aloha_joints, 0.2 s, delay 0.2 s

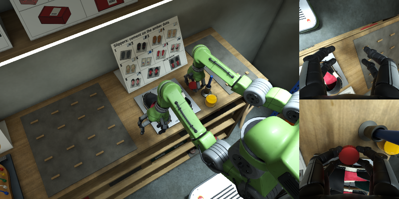R joints -18 23 38 40 45 -127 -124, 597 -34 61, 1 0 -100, -99 -12 -1, 31, tips 20 -23 145, 18 24 146, -18 26 146, -18 -25 146. L joints 8 -29 89 56 101 145 -4, 451 332 149, -1 34 -94, 34 88 32, 71, tips 19 44 147, 18 -43 147, -18 -43 146, -18 43 147. Torso joints 742. Base. Camera 8 597 1192, 47 -28 -84, -51 -86 0
[0.132, -0.515, 1.560, 0.969, 1.762, 2.533, -0.069, 0.56, 0.019, 0.044, 0.147, 0.018, -0.043, 0.147, -0.018, -0.043, 0.146, -0.018, 0.043, 0.147, -0.311, 0.407, 0.671, 0.701, 0.777, -2.213, -2.163, 0.25, 0.020, -0.023, 0.145, 0.018, 0.024, 0.146, -0.018, 0.026, 0.146, -0.018, -0.025, 0.146, 0.742, 0.000, 0.000, 0.000]

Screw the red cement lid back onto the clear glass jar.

[-0.206, -0.687, 1.472, 1.137, 1.654, 2.321, -0.022, 0.56, 0.019, 0.044, 0.147, 0.018, -0.043, 0.147, -0.018, -0.044, 0.146, -0.018, 0.043, 0.147, -0.381, 0.048, 1.068, 0.838, 1.013, -2.546, -2.098, 0.13, 0.019, 0.000, 0.135, 0.018, -0.010, 0.130, -0.018, -0.010, 0.130, -0.018, 0.011, 0.129, 0.742, 0.000, 0.000, 0.000]
